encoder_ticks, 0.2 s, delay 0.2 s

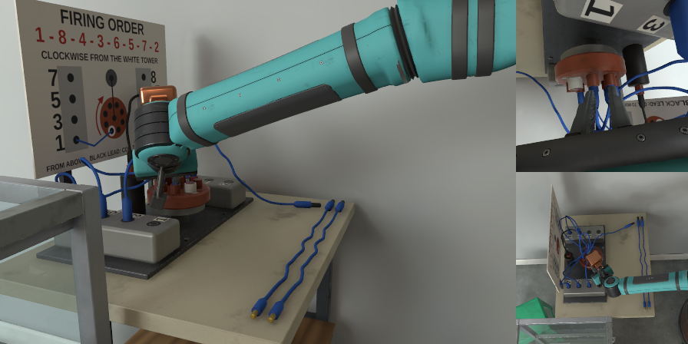R joints 21 16 94 -65 51 87, 800 -445 934, 20 -83 -53, 96 28 -6, 19. Camera 571 387 1142, 5 -97 -22, -100 -5 0
2283,2229,3116,1311,2625,3034,19

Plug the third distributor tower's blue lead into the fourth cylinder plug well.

2331,2174,3170,1470,2605,2715,38
